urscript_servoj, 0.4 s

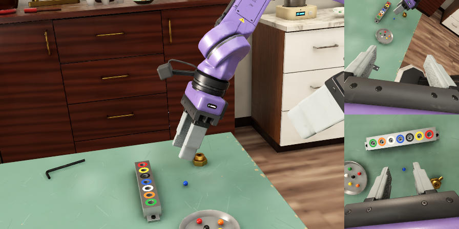R joints 120 49 48 108 64 62 42, 569 -228 89, 41 1 -91, 4 -100 1, 44. L joints 120 65 75 108 122 72 -54, 480 136 304, 7 -77 -63, -94 -26 21, 94. Torso joints 699. Camera 690 434 431, -14 -92 -37, -98 18 -7
servoj([2.0965, 0.8488, 0.8406, 1.8924, 1.1233, 1.0785, 0.7378]) # right
rq_move(135) # right
servoj([2.0942, 1.1407, 1.3105, 1.8869, 2.1343, 1.2616, -0.9418]) # left
rq_move(0) # left
set_torso([0.699])

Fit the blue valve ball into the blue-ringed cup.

servoj([2.0711, 0.8371, 0.8422, 1.8744, 1.1206, 1.0589, 0.7452]) # right
servoj([2.0933, 1.1403, 1.3107, 1.8860, 2.1354, 1.2618, -0.9432]) # left
